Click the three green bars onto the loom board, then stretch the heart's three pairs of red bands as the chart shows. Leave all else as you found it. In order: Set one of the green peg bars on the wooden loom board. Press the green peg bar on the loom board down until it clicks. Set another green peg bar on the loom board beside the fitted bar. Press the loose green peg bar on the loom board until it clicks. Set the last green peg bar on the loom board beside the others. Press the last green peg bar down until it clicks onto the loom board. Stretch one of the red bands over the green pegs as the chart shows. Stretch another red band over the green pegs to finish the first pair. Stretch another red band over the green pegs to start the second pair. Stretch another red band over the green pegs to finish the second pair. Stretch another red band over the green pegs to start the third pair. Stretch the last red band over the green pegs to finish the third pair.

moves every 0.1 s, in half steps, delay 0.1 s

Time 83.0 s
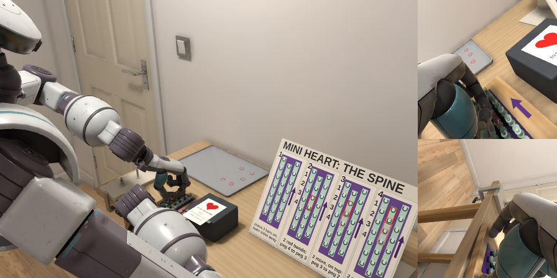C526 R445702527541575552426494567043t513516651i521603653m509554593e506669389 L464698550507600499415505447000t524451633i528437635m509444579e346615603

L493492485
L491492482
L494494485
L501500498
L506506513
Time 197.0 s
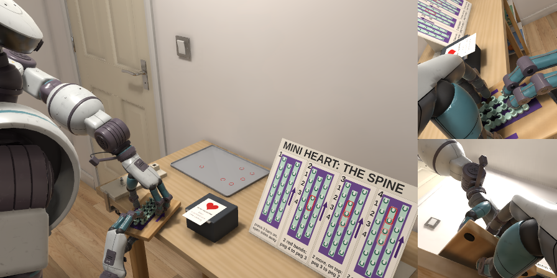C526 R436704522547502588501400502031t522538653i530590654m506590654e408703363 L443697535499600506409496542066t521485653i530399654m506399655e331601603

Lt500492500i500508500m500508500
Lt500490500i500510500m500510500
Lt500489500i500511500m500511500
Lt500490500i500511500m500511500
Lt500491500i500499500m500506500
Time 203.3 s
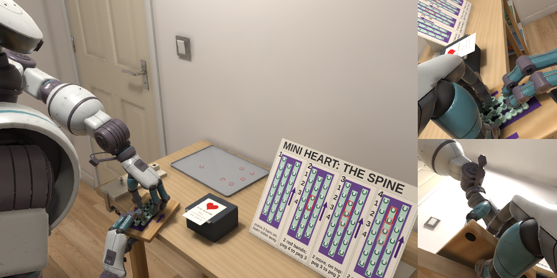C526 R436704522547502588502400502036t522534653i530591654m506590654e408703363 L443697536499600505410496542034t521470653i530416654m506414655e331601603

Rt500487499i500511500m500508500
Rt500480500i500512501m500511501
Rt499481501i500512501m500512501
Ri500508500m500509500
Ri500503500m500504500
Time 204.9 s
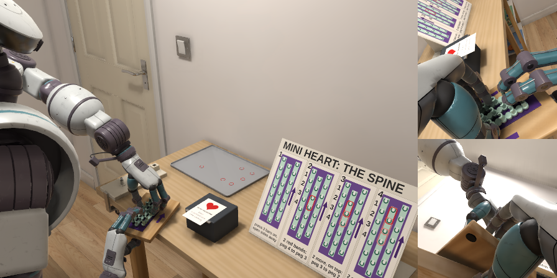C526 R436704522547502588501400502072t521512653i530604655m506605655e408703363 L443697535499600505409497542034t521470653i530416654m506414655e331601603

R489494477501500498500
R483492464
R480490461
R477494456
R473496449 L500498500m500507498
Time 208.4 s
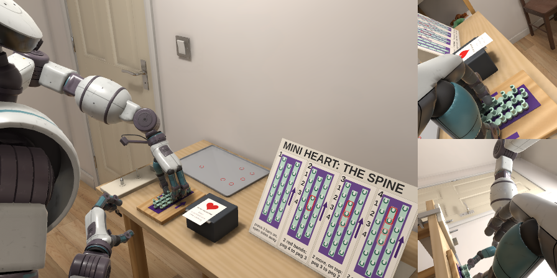C526 R428687507541544580450438560072t521512653i530604655m506605655e415691336 L460698556504600494432507573033t521470653i530417655m507415655e343599605

R512484534470492481500e518542578 L500500500
R512488538470492481500
R514488541470492481500
R515490541470492481500
R514490541470492483500
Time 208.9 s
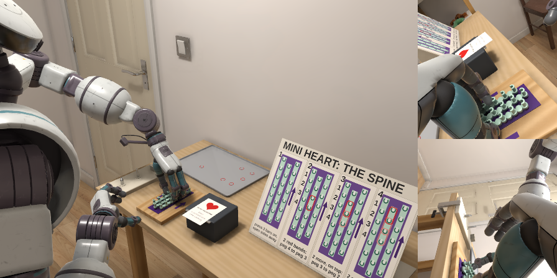C526 R431684516546556569436467569072t521512653i530604655m506605655e422702357 L460698556505600494432507573033t521470653i530417655m507415655e342599605

R512490538470494483500
R508492532475494485500
R507494523482496490500
R504496512491498497500 Lt501484496
hold
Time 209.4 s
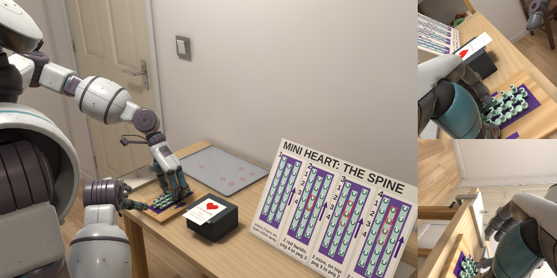C526 R434682525551563558429494570072t521512653i530604655m506605655e432707383 L460698556504600494432507573033t521470653i530417655m507415655e342599605

hold
R500500500500500500500 Lt501483496
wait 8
Lt501491498i500505499m500504499
Lt500499500i500501500m500501500
Lt500501500i500499500m500499500
hold
Lt500501500i500499500m500499500
Li500499500m500499500
Lt500504500i500495500m500495500
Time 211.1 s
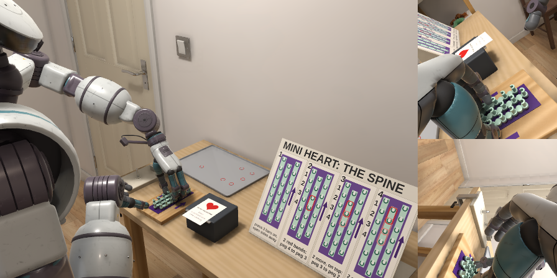C526 R434682526551564557429494570072t521512653i530604655m506605655e433707385 L460699556505600495432507573038t521472654i530414655m507413655e342599605

Lt500508499i500490499m500491499
Lt500510499i500486499m499490499
Lt500506500i500492500m499494500
Li500498500
hold
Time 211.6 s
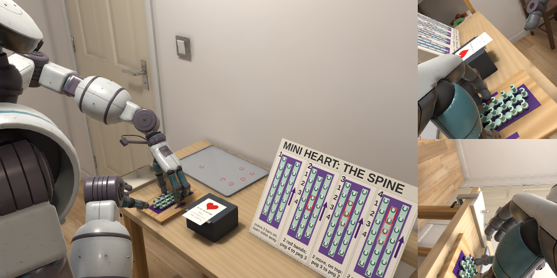C526 R434682526551564557429494570072t521512653i530604655m506605655e433707385 L460698556505600494432507573059t521482653i530402654m506402655e342599605

Li500501500
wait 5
L499488502
L501460504
L500448506502494501500e485472499
L499458508503480503500
L501472509504472506500
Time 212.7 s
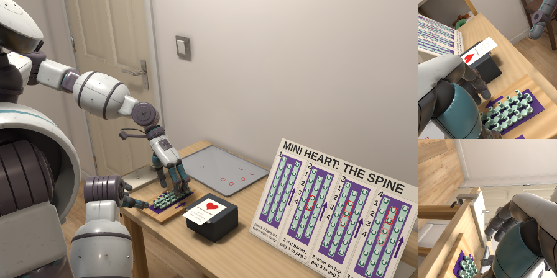C526 R434682526551564557429494570072t521512653i530604655m506605655e433707385 L460692557505600495431507572059t521482653i530403654m506402655e340596605

L502478511504468506500
R500500500 L502480511504470506500
L501484511503478503500
L501490509503486503500
L499496502
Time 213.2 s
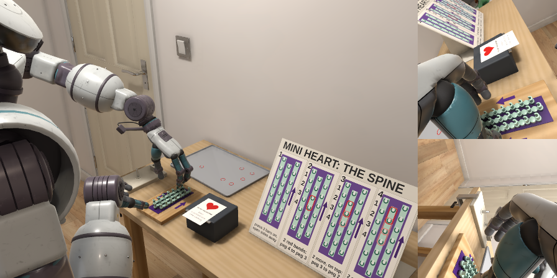C526 R434682526551564557429494570072t521512653i530604655m506605655e433707385 L460685560501600500414501552059t521482653i530403654m506402655e336591605

hold
L500500500
hold
Li500499501m500501500
Lt500506501i498492502m500511496
Lt500518501i496480501m501528479
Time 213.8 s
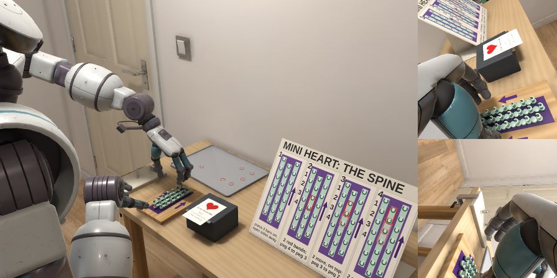C526 R434682526551564557429494570072t521512653i530604655m506605655e433707385 L460685561500600500413500549059t521482653i530402655m506402655e336591604

Lt501524500i494477499m502538456
Lt500524498i494481498m502528450
Lt500516497i496487497m502514466
hold
Lm500502492
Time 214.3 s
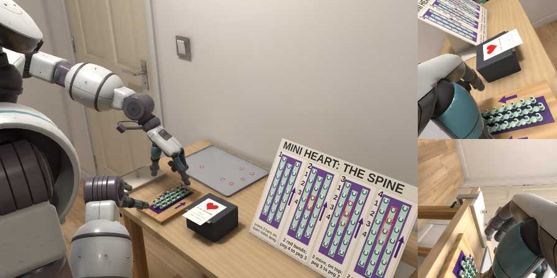C526 R434682526551564557429494570072t521512653i530604655m506605655e433707385 L460685561500600500413500549081t521511653i522373654m508444601e336591604

hold
Ri500501500 Lm500500496
Rt500496501i499505501m500491497
Rt500488501i496513501m501468483
Rt500481500i493520499m502456461
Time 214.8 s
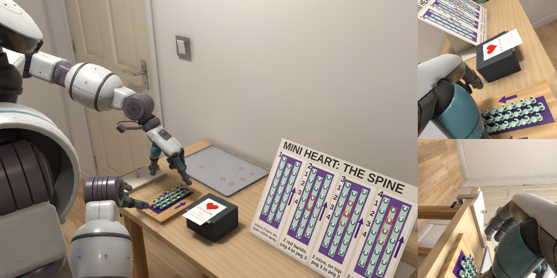C526 R434682526551564557429494570073t521511654i529606655m506603654e433707385 L460685561500600500413500549085t521514652i522370653m508446593e336591604

Rt500481498i493518497m502463446
Rt500486497i496511497m502482458
hold
Rm500499493
Rm500500498
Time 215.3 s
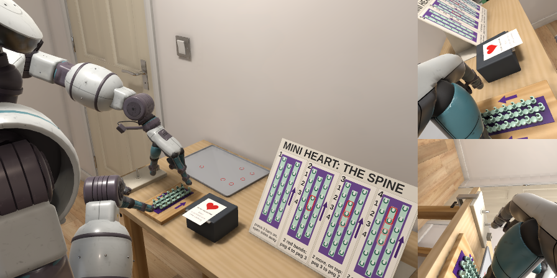C526 R434682526551564557429494570084t521487652i522629653m508555595e433707385 L460685561500600500413500549085t521514652i522370653m508446593e336591604

hold
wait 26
R506506506t500509502i499490502 L512500527498492499500t500491502i500503501
R510512514t500512502i499487502 L523502557498484499500t500488502i499506502e508496501
R512514519t500514501i500486501 L533504577496480501500t500486501i500509501e514494503
R514512520t500512500i500489500 L536506586495478502500t500488500i500510501
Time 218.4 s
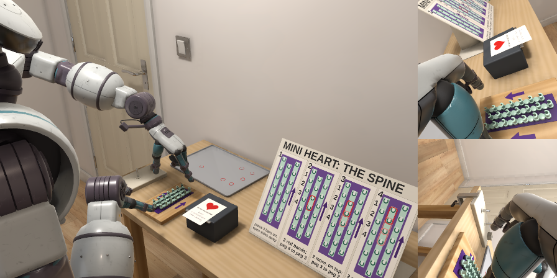C526 R435683527551564557429495570074t521493653i521620654m508554593e434707386 L462685567500600499410500544076t521507653i522373654m508446593e337590605

R515512518t500511500i500489500 L536508591495476502500t500490500i500510500
R513512517t500506500i500494500e506498508 L536510591497476501500t500490500i500509500
R511512517500498500500t500506500i500494499e504498508 L537514589498482499500t500491497i500510500
R511512517t500505500 L537522589498490499500t501490490i500510498
R513512517 L537528589497496501500t502489483i500511492
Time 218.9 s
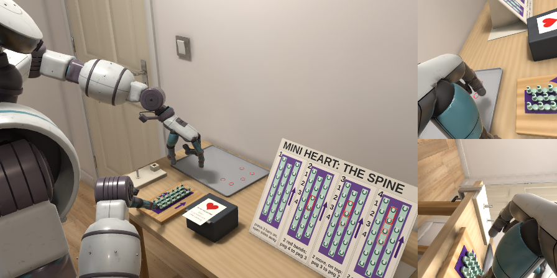C526 R439687532551564557428495569052t521508653i521606654m508554593e436707388 L473687590499600494403500525050t522489653i522390655m508446593e343591606

R513512517i500496499 L536532586497500501500t502491484i501510487e552524503
R514512515t500508500i501491499m500500497 L535534582498500499500t502494489i503509483e554526502
R512510515t500501499i500501500m501500500 L532532579498498499500t501493495i503509488e551532500
R508508509t499500499m500500501 L527528564498498499500t500492498i502509494e540530499
Rt500497499 L520520547t499490500i501510499e534522499
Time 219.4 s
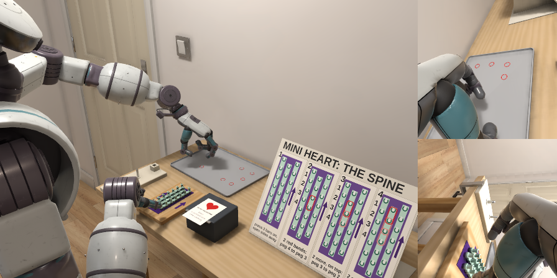C526 R443690536551564557428495569040t521516653i522598653m508555591e438707391 L482696613498600490403500524027t525475634i524408636m508446593e357599606

Rt499499500 L511508525t500494500i501510500
Rt500499500 L504500508i501511500
Lt501496500i501507500
L498500499500500500500t500494500i501505500
L500500500t500492500i501504500
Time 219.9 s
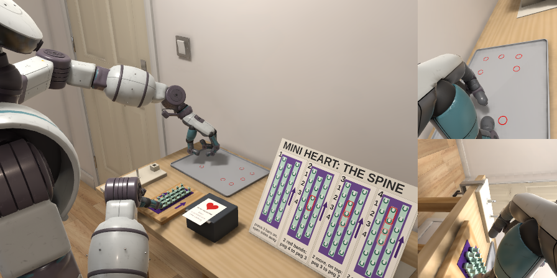C526 R443690537551564558428495569046t521513652i521603653m508555593e438707391 L485698619498599490403500523010t524465633i526423635m508446593e361602606

Lt500502499i500502499
R499508502 Lt500498498i501508497m500500497
R500526506 Lt500501500i500501500m500500501
R501540509 Lt500498501m500500501
R501542509501498498500 Lt500496501
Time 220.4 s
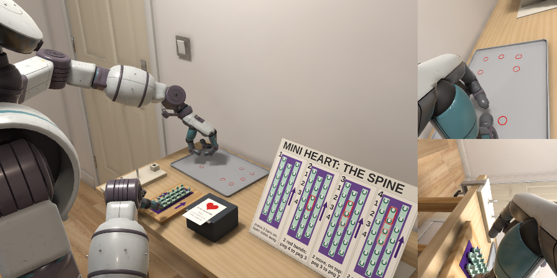C526 R443693537550564557428495569046t521513652i521603653m508555593e438707390 L485698619498599490403501523001t524460632i527430634m509446591e361602606

R501532504 Lt500495498i500504498m500500499
R501516503500500500500 Lt500499500i500499500m500499500
Lt500499501m500499500
Lt500500501m500500501
hold
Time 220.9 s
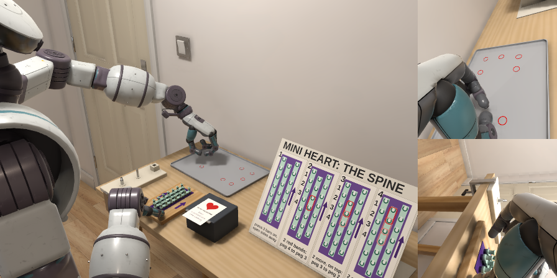C526 R443699539551564558428495569046t521513652i521603653m508555593e438707388 L485698619498599490403501523000t524457633i527428635m509445593e361602606

R501502498
R501508498
R500512500
R500514500t498500500
R500516500
R501518503
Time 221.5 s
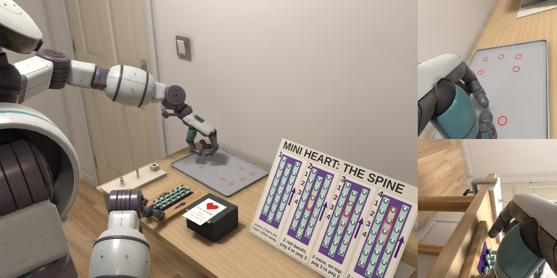C526 R443701538551564558428495569046t517513652i521603653m508555593e438707387 L485698619498599490403501523000t525456633i527427635m509446593e361602606

R501518503t504500500
R502522501t506501500
R502524501t507501500i501500500
R501526503t508501500
Rt510501501
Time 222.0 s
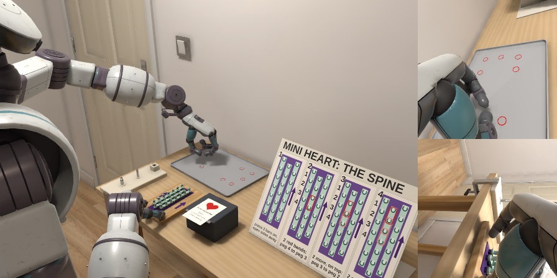C526 R443702538551563559428494569046t513513651i520604653m508555593e437707386 L485698619498599490403501523000t525456633i527427635m509446593e361602606

Rt511501501i502499500
Rt512501501
Rt513501501
Ri502498501
R501526503 L501508504
R501528503t512502501i503498501 L502520505
L504530506499502502500
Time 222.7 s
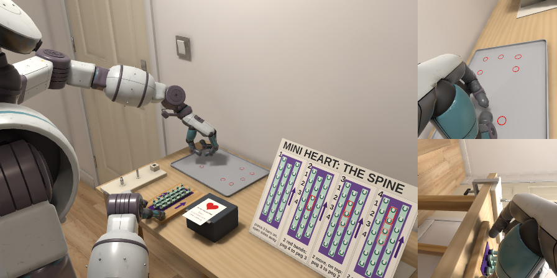C526 R443702538552562559428494569046t513513651i520604653m508555593e437707386 L485699619498599490403501523000t525456633i527427635m509446593e361602606

Rt512502502 L506532506
L504526508
Rt511503502
Rt512503501
Rt511504501 L501502503
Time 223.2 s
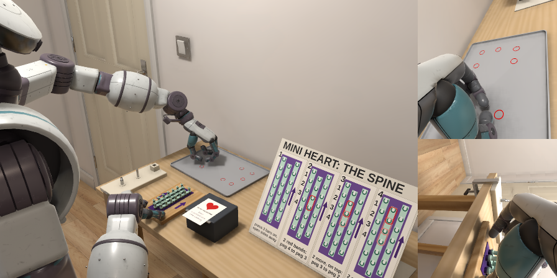C526 R443702538552562559428494569046t513513652i520604653m508555593e437707385 L485705620497599490403500524000t525456633i527427635m509446593e364606605

Ri504497501
Rt511505501
hold
L502504505
L504504506
Rt510506501i505497501
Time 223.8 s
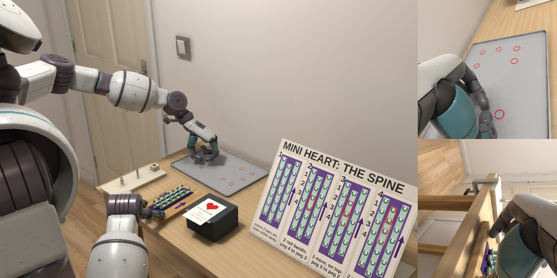C526 R443702538552562559428494569045t513513652i520604653m508555593e437707385 L485705620497599490403500524000t525456633i527427635m509446593e364606605

Ri505497500
hold
Rt510507500 L501504503
Ri506496500 L498510493
Rt510507500i506496501 L495516484
Ri506495501 L496518486
Rt509507500 L499514496e502498501
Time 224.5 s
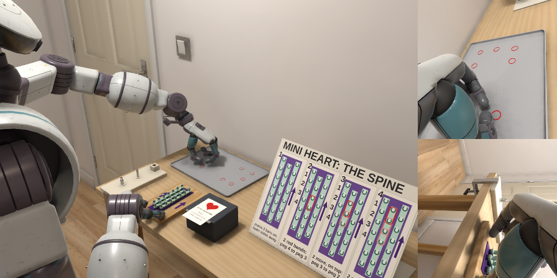C526 R443702538552562559428494569045t513514651i521604652m508555593e437707385 L485706618497599490403500524000t525456633i527427635m509446593e364607605

Rt509507501 L501514503
L501512503
Rt509507501i506494501
L501504503
hold
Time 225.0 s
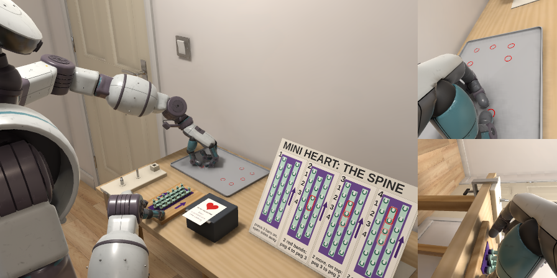C526 R443702538551562559428493569043t512515651i521604653m508555593e437707385 L485709617497599490403500524000t525456633i527427635m509446593e364607605

hold
R501530503i506494501 L501506503
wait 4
Lt499501501
Rt510506500 L501506503
Ri507493501
Rt510505500
hold
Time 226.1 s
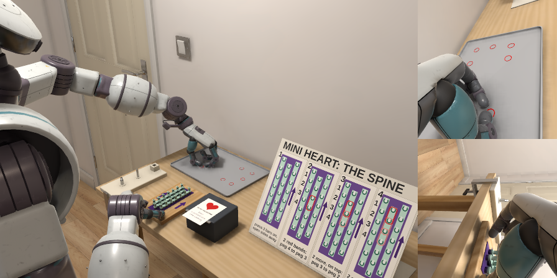C526 R443702538551562560428493569043t512516651i521604653m508555593e437707385 L485709617497599490403500524000t524456633i527427635m509446593e364607605

hold
Lt500497500i500503500
Rt510505501 L501506503t500495500i500504500
Li500504500
Ri506493500 Lt500496500i501504500
Lt500501500i501504501
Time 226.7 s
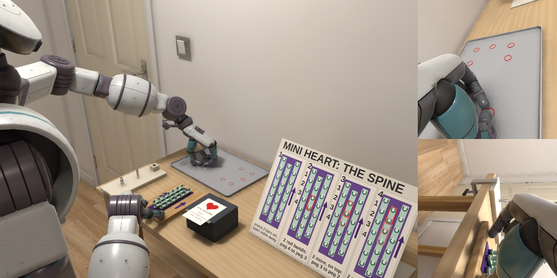C526 R443702538551562560428492569043t513515651i521603653m508555593e437707385 L484709617497599490403500524000t524454633i527430635m509446593e364607605

L504506501i501504500
R501530503 Li500505500
Li500505499
Lt501493497i501506497m500500498
L501506503t502485493i503511492m500501496
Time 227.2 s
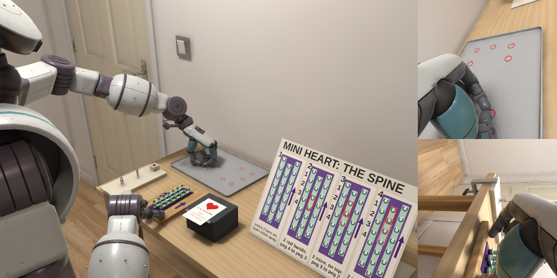C526 R443702538551562560428493569043t512515651i521604653m508555593e437707385 L485709617497599490403500524000t524456634i528435636m509446593e364607605

Lt503479490i504515490
Li503514491m500500496
Lm500500496
Rt511505501i506492501 L501506503t503482491m500500496
Li503515490m500500496
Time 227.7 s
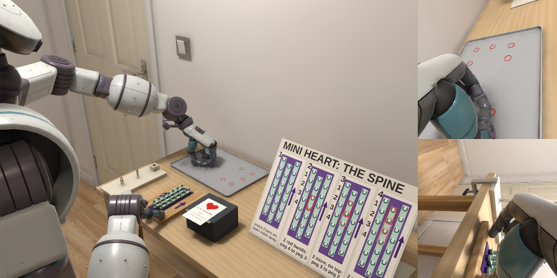C526 R443702538551562560428493569043t513515651i521603653m508555593e437707385 L485709617497599490403500524000t524452633i528438634m509446587e364607605

Lm500500496
Lm500500496
Lm500500496
Lm500499497
hold
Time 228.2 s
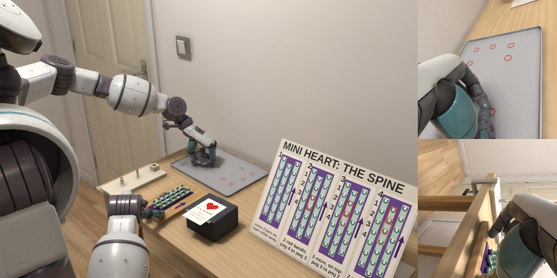C526 R443702538551562560428493569043t513515651i521603653m508555593e437707385 L485709617497599490403500524000t524451633i529438634m509446581e364607605

Lm500498498
Lm500499499
hold
Rt511504501 L501500503t502485492i502512492
Ri506493500 L501492503t502489495i502509495
L501482503t501492496i501507496
L501474503t501493497i501505497
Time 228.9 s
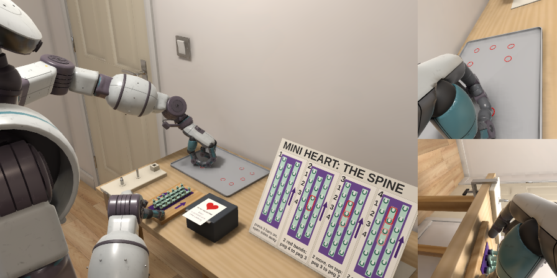C526 R443702538551562560428493569043t513515651i521603653m508555593e437707385 L485708617497599490403500524000t524451633i528438634m509444579e364607605

L501478503t501494498
Lt501496498i500500499
L501502503t501497498m500501502
Lm500501504
Lt501498499i500501499
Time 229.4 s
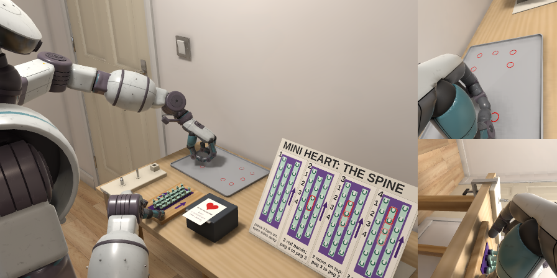C526 R443702539551562560428493569043t513515651i521603653m508555593e437707385 L485704617497599490403500524000t523451633i528436635m509445579e362605605

L504506506i500501500
L510512514t501501500i500497500m500500505
L511514517t500504500i499493500m500500506
Lt500505500i499492500m500500504
L502504505m500500503
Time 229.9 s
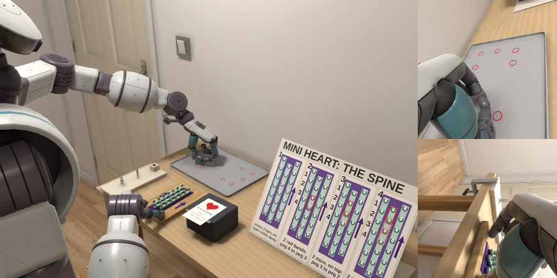C526 R443702539551562560428493569043t513515651i521603653m508555593e437707385 L486705619497599490403500524000t524453633i528432635m509446586e364606605

Lm500500503
hold
Lm500500503
Rt511504500
L501508498m500500502
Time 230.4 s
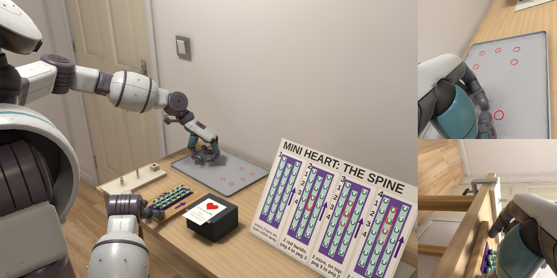C526 R443702539551562560428493569043t513515651i521603653m508555593e437707385 L486705620497599490403500524000t524457633i527427635m509446591e364606605

Ri505493501 L498514489
L496518486
L498516493
Rt511504501 L500514500e500500500
L501514503e504500499
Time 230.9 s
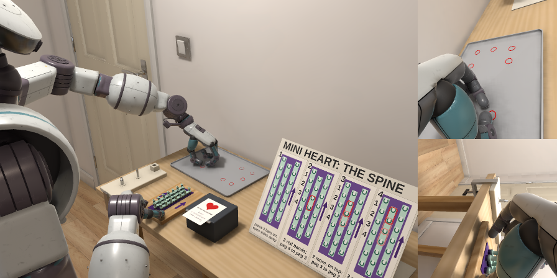C526 R443702539551562560428493569043t513515651i521603653m508555593e438707385 L485708617497599490403500524000t524457633i527427635m509446592e364607605

L503512503e504502499
hold
hold
Rt512505501
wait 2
L501506503
hold
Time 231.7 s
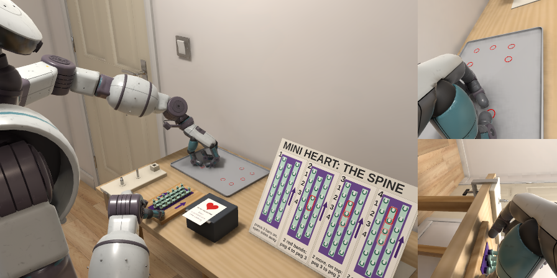C526 R443702539551562560428493569043t513515651i521603653m508555593e438707385 L486709617497599490403500524000t524457633i527427635m509446592e364607605

Ri506493500
hold
Lt501498500i500502500m500500498
Lm500500496
Rt512505501 Lt501494498i501505498
Lt502488495i502511495m500500496
Lt503483491i503515491m500500496
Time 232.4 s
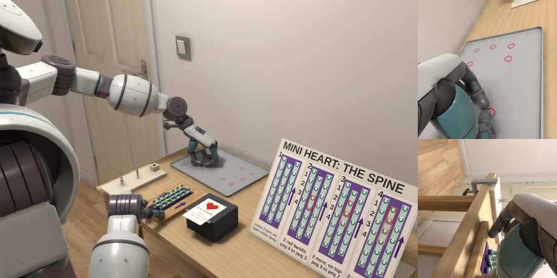C526 R443702539551562560428493569043t513515651i521603653m508555593e437707385 L485709617497599490403500524000t524454632i527430634m509446589e364607605

Lt502486493i502512493m500500496
L501504503t499502503i499498504m500500506
L501506503t499500503i499500504
Lt499502501i499498502
Lt501494497i501506497m500500499
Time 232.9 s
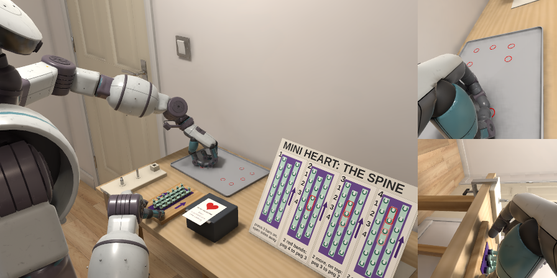C526 R443702539551562560428493569043t513515651i521603653m508555593e437707385 L486709617497599490403500524000t524450633i528434635m509446592e365608605

Lt502487493i503512493m500501496
Ri505493501 Lt502484491i503515491
Lm500500496
L501502503m500500496
L501494503m500500496
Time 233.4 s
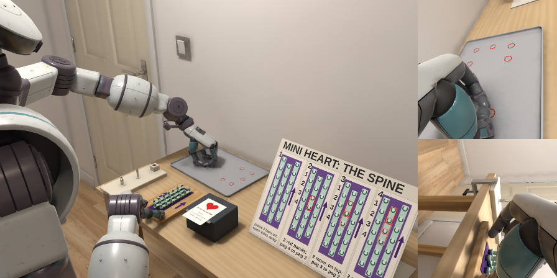C526 R443702538551562560428493569043t513515651i521603653m508555593e437707385 L486710617497599490403500524000t524448631i528435634m509446587e365608605

L501484503m500500496
L501488503m500500496
Rt512504501 Lm500500496
Lm500499497
hold
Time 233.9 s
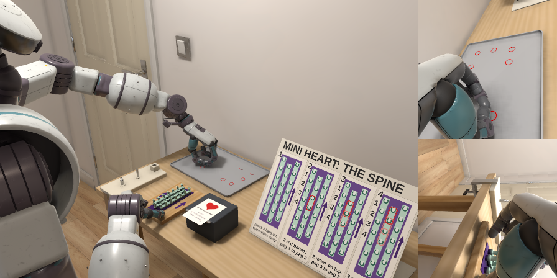C526 R443702538551562560428493569043t513515651i521603653m508555593e437707385 L485707617497599490403500524000t524448631i529435634m509446581e364606605

Lt503486493m500499499
Lt503491495i502509495m500500502
Lt501501499i500499499m500500507
Lt500509501i498491501m500502510
Lt499510502i496490502m500501510
Lm500500507
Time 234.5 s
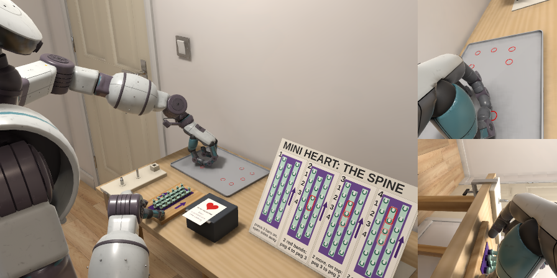C526 R443702539551562560428493569043t513515651i521603653m508555593e437707385 L485707617497599490403500524000t524451631i529432634m509446586e364606605

Lt500503501
Ri505494500 L501502504499500496500i499500500
L500502506498498493500i500501500
L498506506498498495500t500499500
L499512502
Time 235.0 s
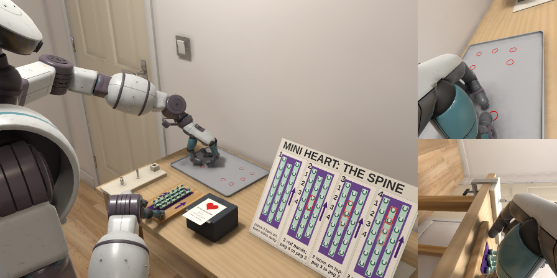C526 R443702539551562560428493569043t513515651i521603653m508555593e437707385 L486707617500599490403503524001t524458633i527426636m509446593e362607605

L502516501
L504514501t500499500i499501499
L501510503
Li500501500
hold
